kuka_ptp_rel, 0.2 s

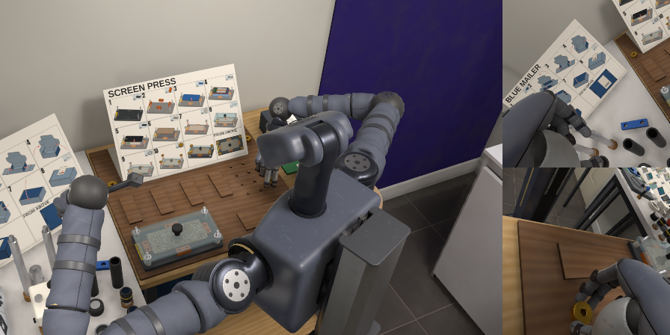R joints 89 75 -105 106 123 -76 -98, 375 -317 52, 1 0 -100, -49 87 -1, 20, tips 16 29 124, 24 64 125, 6 64 125, -10 40 60, -21 40 55. L joints 131 84 -94 127 98 -85 32, 399 309 321, 0 0 -100, -97 25 0, 14, tips 15 -27 124, 15 -67 125, 6 -43 74, -10 -40 66, -21 -39 60. Torso joints 639. Base. Camera -383 739 1311, 46 -57 -68, -73 -67 7

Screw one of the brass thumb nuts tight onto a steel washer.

R: PTP_REL {A1 0.57, A2 -6.16, A3 1.10, A4 2.57, A5 -0.21, A6 -3.70, A7 -1.82}
R: GRIP(5.2)
R: SET_ring({ring_x 0.0, ring_y 0.5, ring_z -1.3})
R: SET_little({little_x -0.2, little_y 0.2, little_z -1.3})
L: PTP_REL {A1 0.03, A2 0.05, A3 0.02, A4 0.18, A5 -0.02, A6 -0.01, A7 0.12}
